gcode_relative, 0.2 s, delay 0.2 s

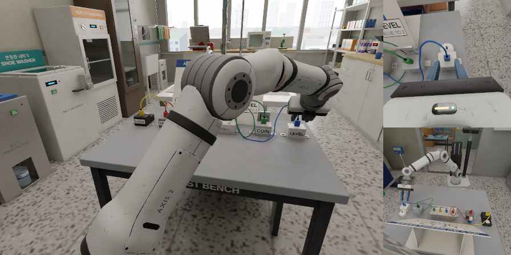R 636 -483 89, 70 -9 -71, -13 -99 0, 36. Camera -117 -192 373, 91 13 -40, 12 -99 -3

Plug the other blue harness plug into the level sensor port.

G91 G1 X-18.5 Y3.2 Z37.5
